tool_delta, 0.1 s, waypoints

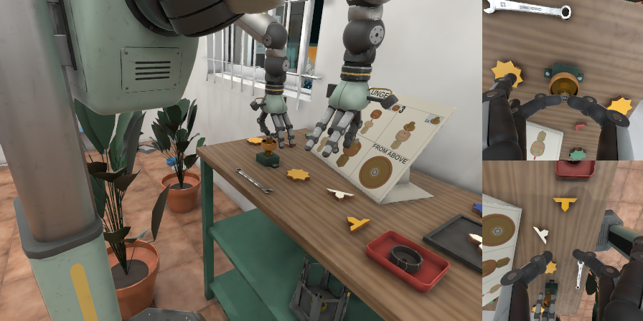R 245 217 591, 1 100 0, -76 0 -65, 32, tips 0 -25 145, 23 103 129, 0 24 146, -23 100 131. L 111 301 871, 0 100 0, -59 0 81, 7, tips 0 16 129, 23 -78 144, 0 -9 131, -23 -79 145. Base. Camera 401, 1 41 91, 100 -4 0

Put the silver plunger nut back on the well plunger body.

R501500500500500502501t500500500i500500500m500499500r500503497 L503499500500500579493t500494497m500508496r500500500 B500500500
